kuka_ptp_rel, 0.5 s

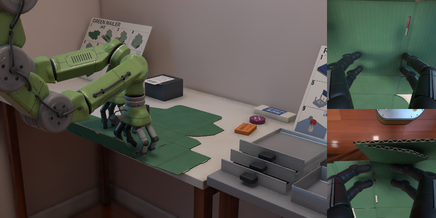R joints -5 -12 40 75 132 131 46, 460 -167 791, 0 0 -100, -2 100 0, 37, tips 18 -27 130, 18 26 131, -18 26 131, -18 -26 131. L joints -22 19 23 57 138 122 72, 544 9 797, 0 -1 -100, -3 100 -1, 88, tips 18 52 147, 18 -52 146, -18 -52 146, -18 52 146. Torso joints 713. Base. Camera -405 -1137 1373, 67 66 -33, 70 -71 -1

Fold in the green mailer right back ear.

R: PTP_REL {A1 4.56, A2 18.65, A3 -6.76, A4 -14.80, A5 3.08, A6 -4.85, A7 -1.47}
R: GRIP(37.7)
L: GRIP(91.6)
L: SET_thumb({thumb_x 0.4, thumb_y 1.3, thumb_z -0.5})
L: SET_ring({ring_x 0.0, ring_y 0.3, ring_z 1.1})
